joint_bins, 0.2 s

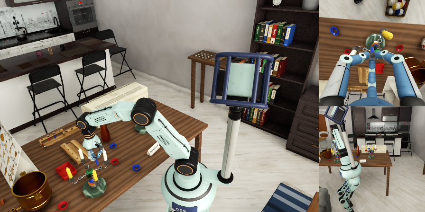R joints 90 24 89 10 67 -37, 2 -522 307, -1 0 -100, 54 -84 -1, 13, tips 0 -14 146, 14 8 146, -12 7 146. Torso joints 236. Base. Camera 863 127 1230, -82 -24 -52, -24 97 -6

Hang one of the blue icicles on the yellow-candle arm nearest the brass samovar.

124 144 98 126 140 107 0 128 128 128 128 128 128 128 128 128 128 128 128 128
